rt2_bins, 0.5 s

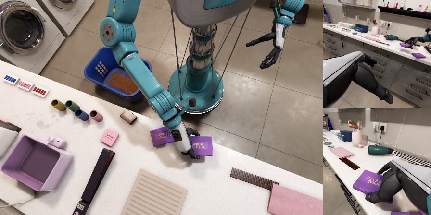R 542 -310 68, 24 51 -82, 91 -41 1, 43, tips 15 8 124, 15 88 125, 6 44 66. L 290 86 79, -5 -77 -64, -100 3 4, 96, tips 15 12 123, 21 -106 124, 4 -106 125. Camera 631 -416 761, -38 6 -92, 37 92 -10

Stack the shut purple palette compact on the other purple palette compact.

0 73 66 130 127 130 175 181 128 128 128 128 128 128 128 129 127 128 128 128 128 128 128 0 128 128 128 128 128 128 128 128 128
